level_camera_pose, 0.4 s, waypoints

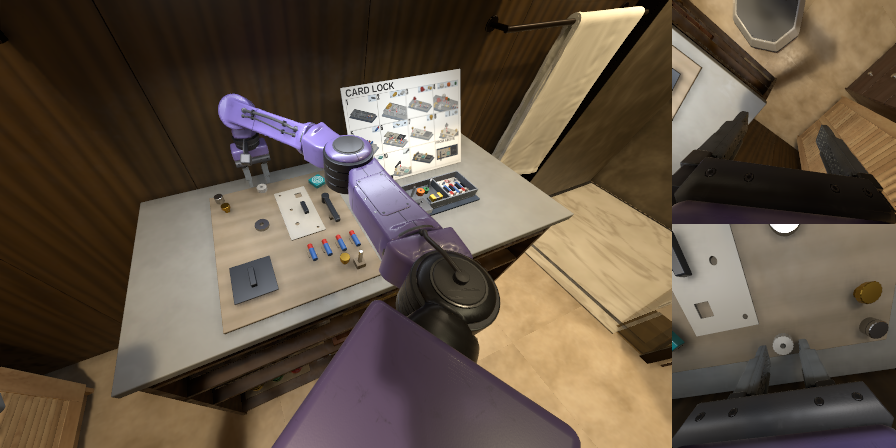R -239 496 607, 1 100 -1, -93 0 -38, 41. L -400 321 -14, 0 100 0, -60 0 -80, 94. Base. Head -53 49. Camera 549, 0 76 65, 100 0 0
R440624402501600499407500462041 L400580247500600500440500420094 B500500500 E500500

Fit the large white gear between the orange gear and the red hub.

R440631402500600500407500462041
